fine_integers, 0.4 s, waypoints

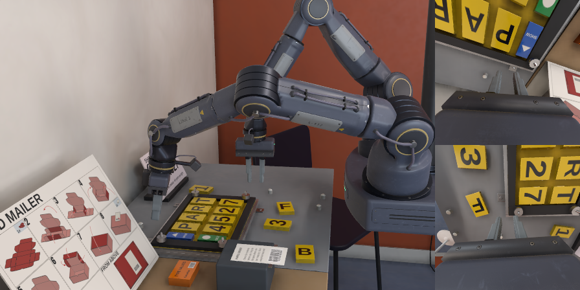R 437 -57 892, 0 0 -100, 100 6 0, 25. L 662 195 875, 17 4 -99, -24 97 0, 25. Base. Camera 202 1341 1413, 23 -93 -28, -97 -23 -4
43745,-5663,89176,-21514,-22855,-17,2513,66195,19522,87458,-3556,29493,330,2510,0,0,0

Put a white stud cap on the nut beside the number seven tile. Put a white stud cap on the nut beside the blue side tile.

40055,-5720,89446,-10962,-29424,-28,2513,72301,14778,84766,-3109,29038,328,2510,-17,4,4
